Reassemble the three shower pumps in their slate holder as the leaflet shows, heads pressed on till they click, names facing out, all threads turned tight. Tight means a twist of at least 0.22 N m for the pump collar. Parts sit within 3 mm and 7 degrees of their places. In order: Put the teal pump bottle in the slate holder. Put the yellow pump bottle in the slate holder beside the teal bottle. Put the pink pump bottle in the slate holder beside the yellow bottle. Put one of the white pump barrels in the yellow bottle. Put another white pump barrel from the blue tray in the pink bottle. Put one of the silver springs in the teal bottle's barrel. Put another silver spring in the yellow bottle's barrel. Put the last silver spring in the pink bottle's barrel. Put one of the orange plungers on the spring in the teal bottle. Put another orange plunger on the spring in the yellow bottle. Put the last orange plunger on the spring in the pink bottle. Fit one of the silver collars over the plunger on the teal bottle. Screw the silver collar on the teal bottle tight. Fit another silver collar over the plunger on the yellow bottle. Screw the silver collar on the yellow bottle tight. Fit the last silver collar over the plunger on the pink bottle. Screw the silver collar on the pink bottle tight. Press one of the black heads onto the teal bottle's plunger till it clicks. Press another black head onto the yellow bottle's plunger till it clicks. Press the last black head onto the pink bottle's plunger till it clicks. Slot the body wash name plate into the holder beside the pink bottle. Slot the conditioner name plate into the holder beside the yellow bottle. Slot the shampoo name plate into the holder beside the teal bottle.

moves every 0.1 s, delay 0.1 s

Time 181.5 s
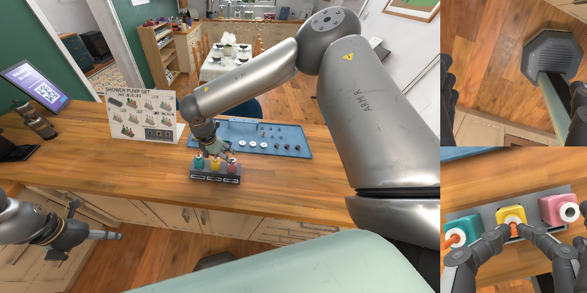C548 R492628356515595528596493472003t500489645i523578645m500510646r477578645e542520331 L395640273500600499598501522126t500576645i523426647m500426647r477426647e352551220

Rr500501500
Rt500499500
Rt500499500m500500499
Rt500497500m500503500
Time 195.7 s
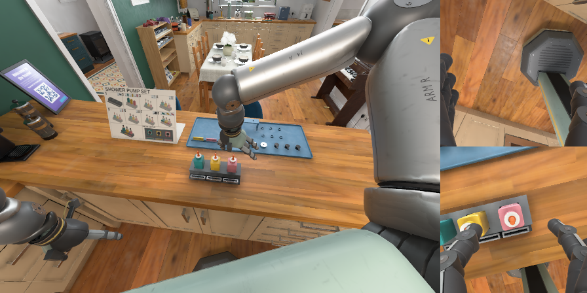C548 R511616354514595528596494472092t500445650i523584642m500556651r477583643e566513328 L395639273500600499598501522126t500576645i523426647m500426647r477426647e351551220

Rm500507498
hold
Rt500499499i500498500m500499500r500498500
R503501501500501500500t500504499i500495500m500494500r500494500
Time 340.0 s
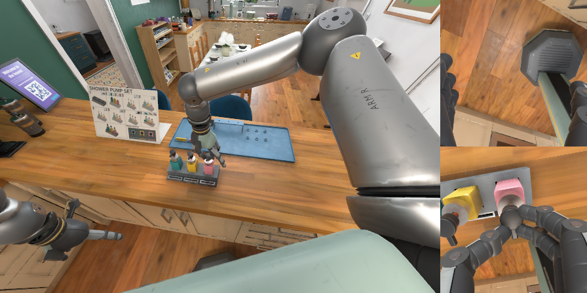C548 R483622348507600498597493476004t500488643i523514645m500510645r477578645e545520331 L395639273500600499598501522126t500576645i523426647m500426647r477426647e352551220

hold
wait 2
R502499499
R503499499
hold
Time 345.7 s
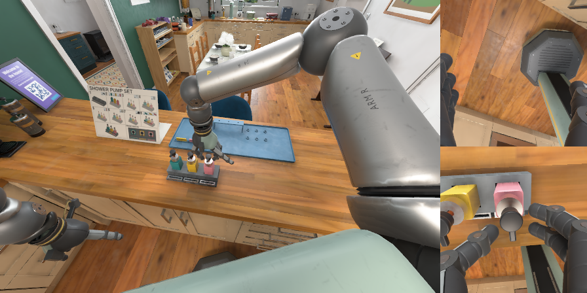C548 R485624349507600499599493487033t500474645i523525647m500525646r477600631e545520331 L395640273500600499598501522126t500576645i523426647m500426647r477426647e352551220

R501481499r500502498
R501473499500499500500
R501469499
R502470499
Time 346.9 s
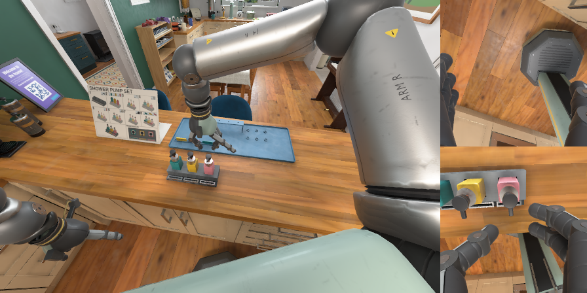C548 R484606348507600499599493488034t500473645i523525647m500525646r477603629e547510327 L395640273500600499598501522126t500576645i523426647m500426647r477426647e352551220

B499514493
B499522489
B499530486
B498536484
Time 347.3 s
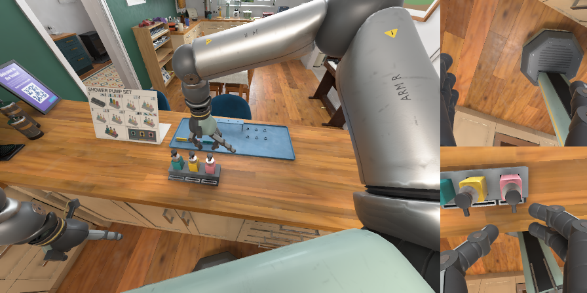C548 R484606348506600499599494488034t500473645i523525647m500525646r477603629e546510327 L394639273499600499598501522126t500576645i523426647m500426647r477426647e350551219

B497542480
B497547477
B498552475
B498556473
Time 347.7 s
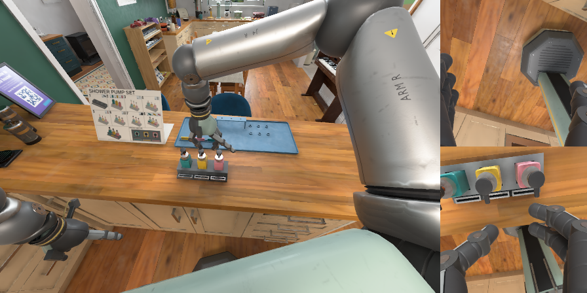C548 R484606348507600499599493488034t500473645i523525647m500525646r477603629e548510328 L395639273499600499598501522126t500576645i523426647m500426647r477426647e354551219

B497559471
B497562470
B498563470
B498564469
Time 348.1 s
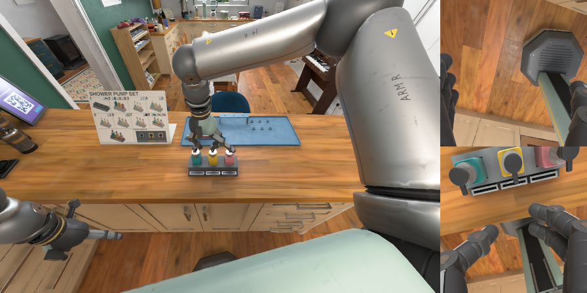C548 R484606349507600499599493488034t500473645i523525647m500525646r477603629e549510329 L395640273500600499598501522126t500576645i523426647m500426647r477426647e355551219

B497564469
B497563470
B497561471
B497558472
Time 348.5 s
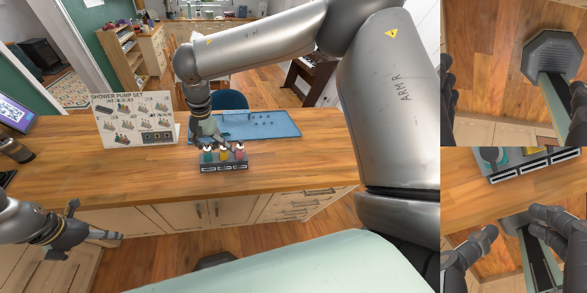C548 R484606349507600499599493488034t500473645i523525647m500525646r477603629e549510329 L395640273500600499598501522126t500576645i523426647m500426647r477426647e355550219

B497553474
B498549476
B498544479
B498538482
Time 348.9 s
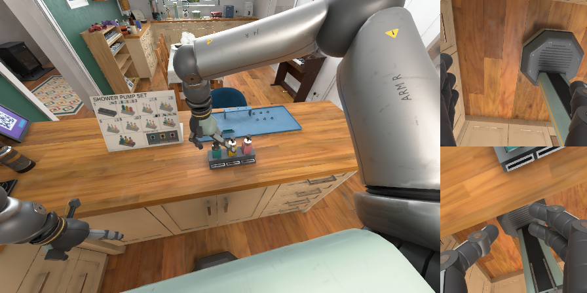C548 R485606349507600499599493488034t500473645i523525647m500525646r477603629e549510329 L395640274500600499598500522126t500576645i523426647m500426647r477426647e354550220

B498532484
B499524488
B499517492
B499510495
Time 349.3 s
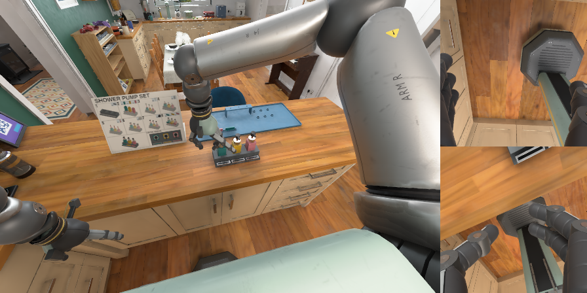C548 R485606349507600499599493488034t500473645i523525647m500525646r477603629e549510328 L396640274500600499598500522126t500576645i523426647m500426647r477426647e354550220

hold
hold
hold
hold
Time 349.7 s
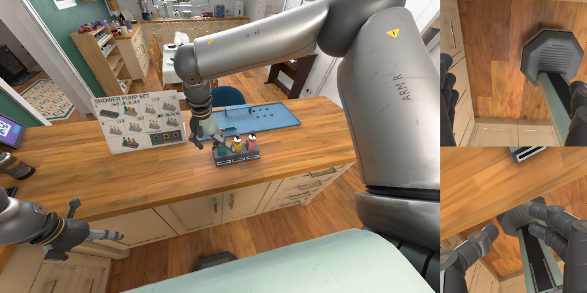C548 R485606349507600499599493488034t500473645i523525647m500525646r477603629e548510327 L395639273499600499598501522126t500576645i523426647m500426647r477426647e351550220

hold
hold
hold
hold
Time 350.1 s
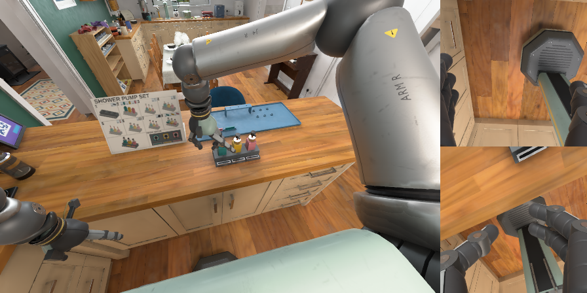C548 R484606348507600499599493488034t500473645i523525647m500525646r477603629e547510327 L395640273500600499598501522126t500576645i523426647m500426647r477426647e352551220

hold
R502501504501499500500t500497500i500502500m500503500
R502503511503498500500t500494500i500506500m500506500
R503506522505497501500t500491500i500509500m500509500
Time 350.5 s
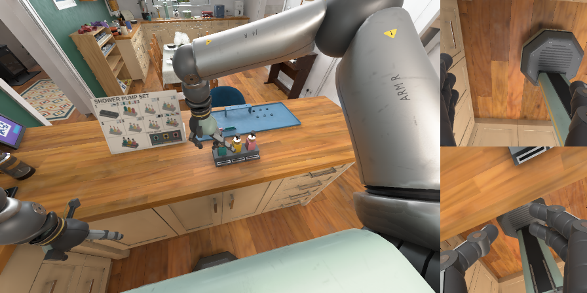C548 R484607350507600500599493489036t500472645i523526647m500526646r477603629e547510327 L395639273500600499598501522126t500576645i523426647m500426647r477426647e351550220

R505509533506496502500t500489500i500511500m500511500
R507512544509495502500
R508514551511494501500
R509515553511493501500
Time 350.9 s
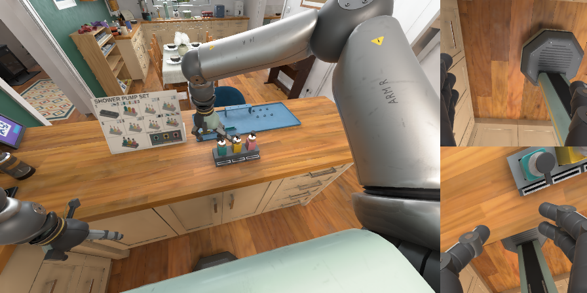C548 R486611366505599511600496495057t500462645i523537647m500537646r477603629e547513328 L395640273500600499598501522126t500576645i523426647m500426647r477426647e352551220

R508515554512492502500
R507515554512492502500
R508514555512493502500e501524510
R508515554512493502500 L501499499
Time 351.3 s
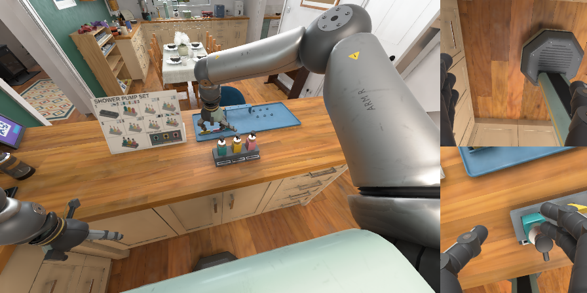C548 R489618390501596527600497506059t500461645i523538647m500538646r477603629e546519331 L395640273500600499598501522126t500576645i523426647m500426647r477426647e352551220

R508516554512493502500e501529510
R508518553512493502500e500533510
R508522551512493503500e502536509
R507531545511493502500e500542508
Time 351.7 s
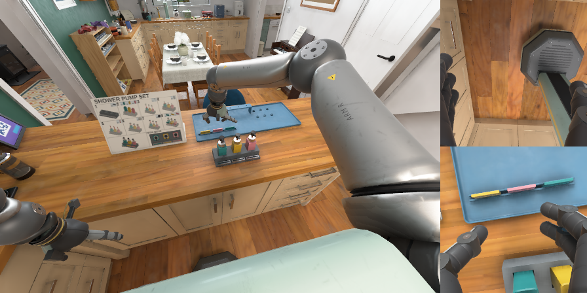C548 R492626414495591542599498516059t500461645i523538647m500538646r477603629e546531335 L395640273500600499598501522126t500576645i523426647m500426647r477426647e352551219

R506539536509495502500
R504542523506497501500e490544504
R503539512e489539501
R502529504
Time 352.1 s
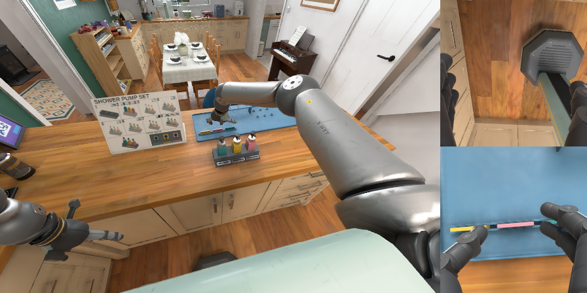C548 R493643428491586550597497523059t500461645i523538647m500538646r477603629e544549338 L395640273500600499598501522126t500576645i523426647m500426647r477426647e351551219

R500517500
R501506499
hold
hold
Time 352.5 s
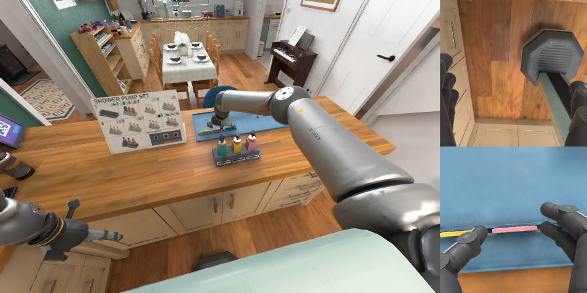C548 R493649429490586550597498523059t500461645i523538647m500538646r477603629e542555338 L395639273500600499598501522126t500576645i523426647m500426647r477426647e352551219

hold
R502502498500501501500
R502506498
R502510499
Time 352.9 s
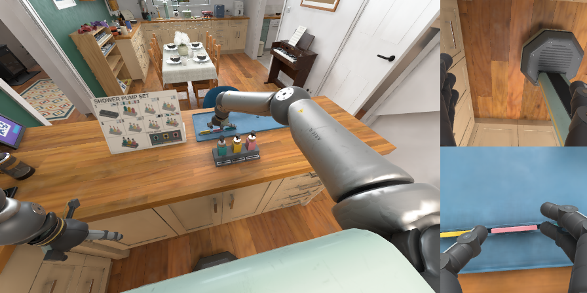C548 R494650429490586550598498522059t500461645i523538647m500538646r477603629e543556338 L395639273500600499598501522126t500576645i523426647m500426647r477426647e352551219

R502512499t500502500i500498500m500498500
R502511499i500499500m500499500
R502508499t500505499i500496499m500496500r500497502
R502504498t500501500i500497500m500499500r500499500
